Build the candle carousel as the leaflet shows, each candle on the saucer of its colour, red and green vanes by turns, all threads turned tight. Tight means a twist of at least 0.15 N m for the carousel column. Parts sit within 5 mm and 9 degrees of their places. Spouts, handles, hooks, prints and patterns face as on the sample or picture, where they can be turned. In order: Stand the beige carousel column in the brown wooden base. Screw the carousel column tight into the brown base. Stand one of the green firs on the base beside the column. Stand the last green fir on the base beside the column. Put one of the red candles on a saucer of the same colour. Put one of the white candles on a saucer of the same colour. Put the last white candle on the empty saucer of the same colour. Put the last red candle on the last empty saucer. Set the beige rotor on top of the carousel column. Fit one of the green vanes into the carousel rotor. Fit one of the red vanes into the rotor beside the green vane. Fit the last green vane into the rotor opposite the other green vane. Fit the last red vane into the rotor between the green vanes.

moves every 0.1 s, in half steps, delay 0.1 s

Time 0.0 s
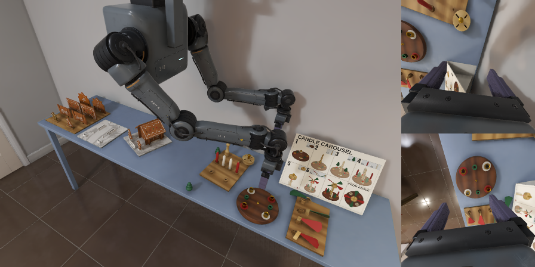C536 R577683417500600500548500588094e487621427 L613681504500600500548500588094e526633530

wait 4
Le498500492
hold
hold
Le505496490
L480500497500496500500
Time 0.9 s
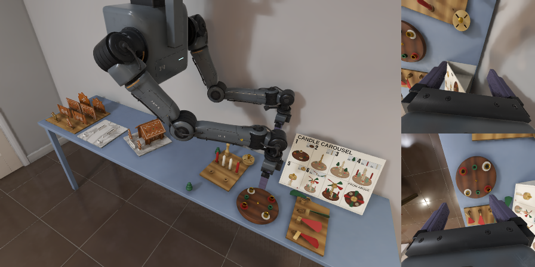C536 R577683417500600500548500588094e487621427 L613681504500600500548500588094e527633528

L448500495500488500500
L414504491500484500500e424528492
L398504490500480500500
L392502490500476502500
L390502490500476502500
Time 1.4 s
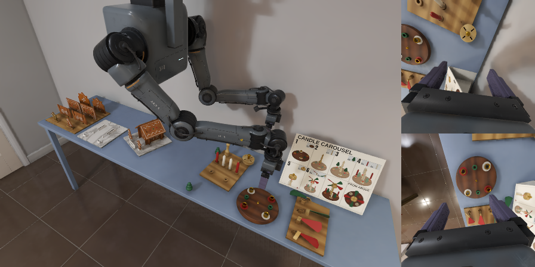C536 R577683417500600500548500588094e487621427 L590681502500600500532500595094e506639527

L390502490500478500500
L390502490500478500500
L390502490500476502500
L392502490500476502500
L398500490500478500500
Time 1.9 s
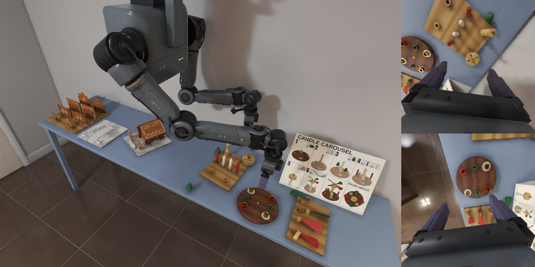C536 R577683417500600500548500588094e487621427 L563681499500600500512500599094e479640536

L408502491500480500500
L436502494500486502500
L472500498
hold
hold
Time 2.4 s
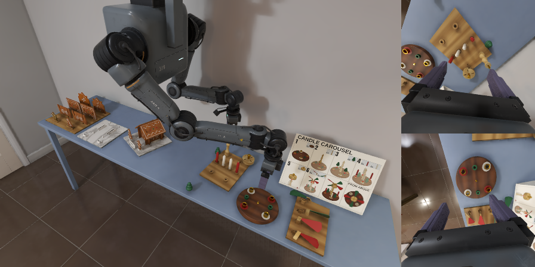C536 R577683417500600500548500588094e487621427 L545681498500600500500500600094e469638544

hold
B500500502
B499498507
L500500500 B497496515
B496494523
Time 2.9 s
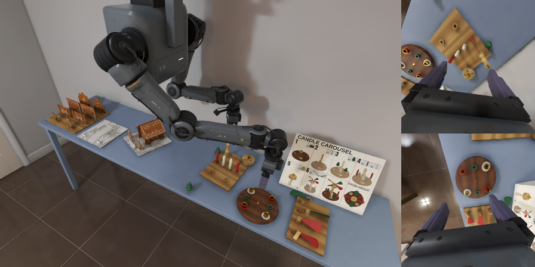C536 R577683418500600500546500589094e488621427 L545681499500600500498500600094e467638544

B496493531
B495491538
B493489545
B492487551
B492486557
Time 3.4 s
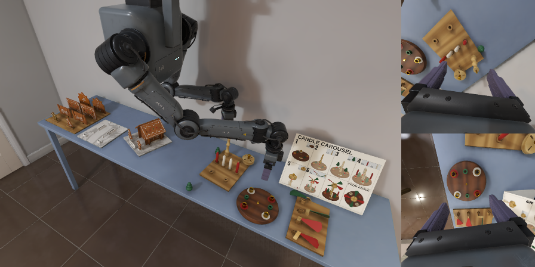C536 R581683434500600500533500594094e492621430 L538681509500600500484500599094e453638542

B491485563
B490484567
B490482571
B490481575
B489481578
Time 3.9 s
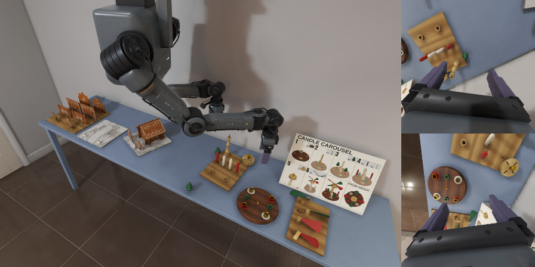C536 R583683465500600500505500600094e497621436 L519681525500600500457500590094e431638534

B489480580
B489480580
B489480581
B488480581
B488480580
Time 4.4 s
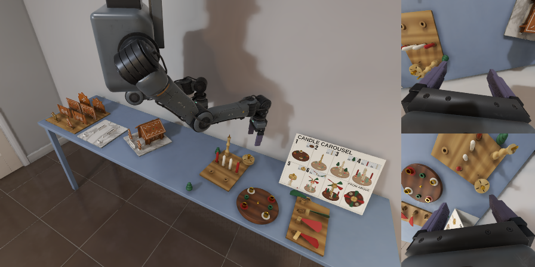C536 R575683496500600500477500597094e502621445 L498681536500600500433500574094e408638517

B489481577
B490482574
B490482571
B491483567
B491485562
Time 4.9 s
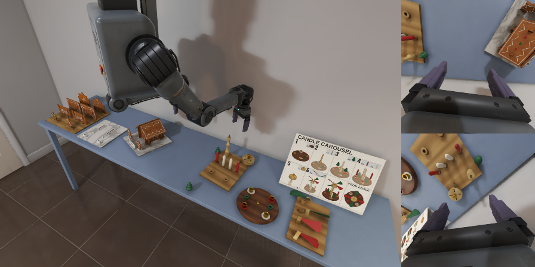C536 R558683524500600500450500587094e503621453 L473681540500600500415500552094e393638496

B492486557
B493488551
B494489544
B494491537
B495493530
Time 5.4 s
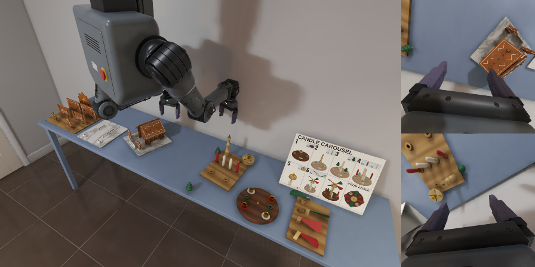C536 R543683540500600500434500575094e503621459 L456681538500600500406500534094e387638481

B496495523
B498496515
B499498507
hold
hold
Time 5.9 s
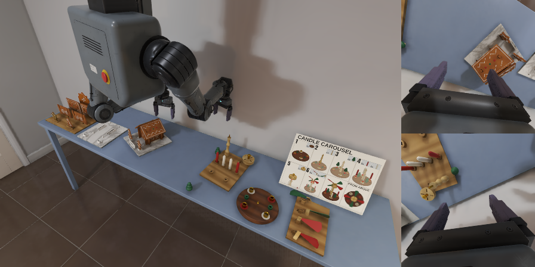C536 R537683544500600500429500571094e502621461 L451681537500600500404500528094e385638477

hold
hold
R509504482500486500500
R516508465500470500500
R521510453500456500500
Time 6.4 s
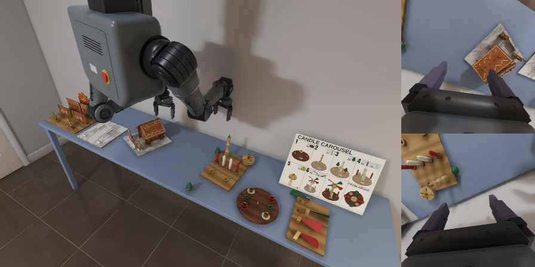C536 R539683541500600500424500565094e503624457 L450681537500600500404500528094e385638477

R521510455500448500500
R520510457500444500500
R520508457500442500460
R518510459500442500460
R518512459500444500460
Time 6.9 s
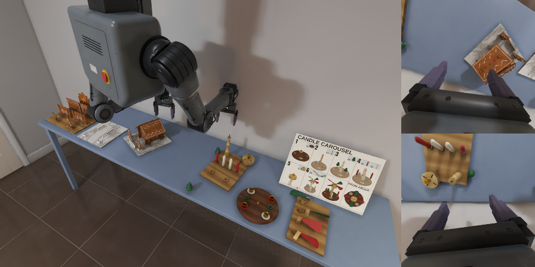C536 R544686529500600500402500518094e503630447 L450681537500600500404500528094e385638477

R520512457500446500460
R521514455498450500469
R518518463498462500500
R512520473500478500500
R507512486500490500500
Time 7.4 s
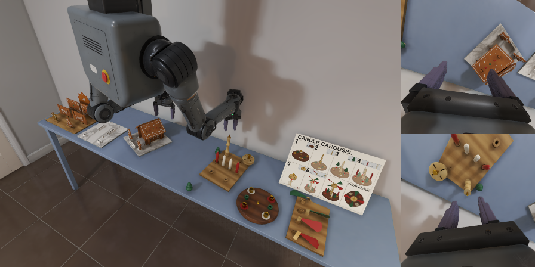C536 R549691517500600500404500473046e503633441 L450681537500600500404500528094e385638477

hold
hold
R500500500
R500504500
R498526502
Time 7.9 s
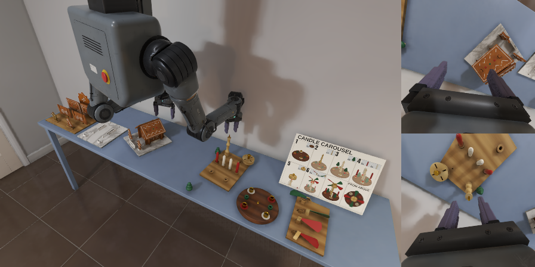C536 R550691517500600500404500472046e504633441 L450681537500600500404500528094e385638477

R496548506
R498560504
R500562502502500500500
R500556498
R500544500500500500460
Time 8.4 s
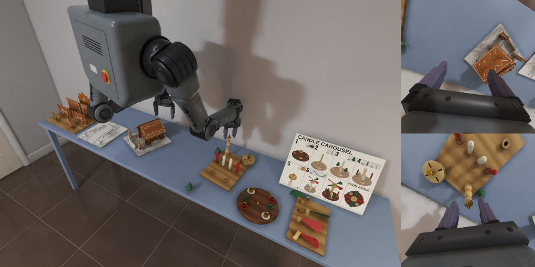C536 R549705517500600500404500472046e508631441 L450681537500600500404500528094e385638477

R500524502500500500460
R500508502502500500460
R500502498502500500460
R500500498500500500471
hold
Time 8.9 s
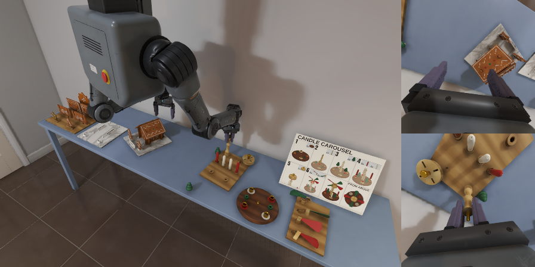C536 R549710517500600501404500472021e508631441 L450681537500600500404500528094e385638477

hold
hold
hold
R500470500500490500500
R502442500500482500500
R510444495500482500500
